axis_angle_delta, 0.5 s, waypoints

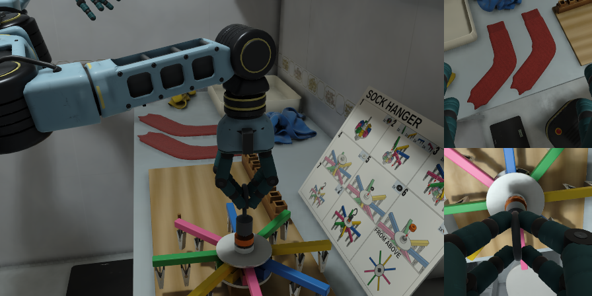R 302 -591 998, 2 -2 -100, 84 -54 3, 2, tips 19 -11 130, 19 7 131, -19 9 131, -19 -9 131. L 386 182 1204, 55 -41 -73, -67 -73 -9, 112, tips 19 66 131, 19 -66 131, -19 -66 131, -19 66 131. Base. Camera -55 -1053 1339, 51 75 -41, 83 -56 0

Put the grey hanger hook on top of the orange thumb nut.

right position: -0.1 0.0 -0.2; rotation: -0.01 -0.01 -1.00 67.4; gripper: 0.0; thumb: 0.0 0.7 -0.3; index: 0.0 -1.3 -0.6; middle: 0.0 -1.2 -0.6; ring: 0.0 1.2 -0.6
left position: 0.0 0.0 0.0; rotation: -0.67 -0.74 0.05 0.1
base: 0.0 0.0 0.0
